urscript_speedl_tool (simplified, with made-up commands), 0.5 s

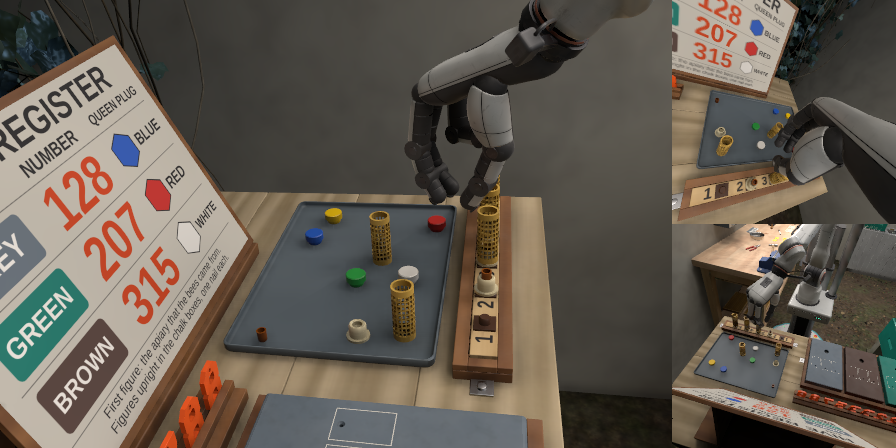R 103 356 673, -5 100 1, -70 -4 71, 15, tips 22 50 175, 33 86 177, 9 86 176, -14 57 92, -30 56 83. Camera 498, -5 50 87, 100 9 0

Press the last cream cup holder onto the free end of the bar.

speedl(in_tool([0.203, 0.050, 0.030, 0.00, -0.04, -0.08]), a=5)
rq_move(216)
set_thumb([-0.001, -0.011, 0.005])
set_index([0.001, 0.003, 0.003])
set_middle([0.000, 0.003, 0.003])
set_ring([0.000, -0.001, 0.003])
set_little([0.001, 0.000, 0.002])
